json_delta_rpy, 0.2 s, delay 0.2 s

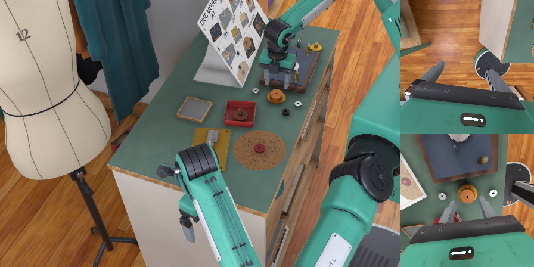R 511 -162 75, -1 -1 -100, -98 -20 1, 57. L 348 489 224, 0 0 -100, 0 -100 0, 110. Base. Camera -75 965 1209, 44 -52 -73, -82 -57 -9

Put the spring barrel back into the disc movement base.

{"right": {"position": {"x": 0.1, "y": -0.1, "z": -0.8}}}
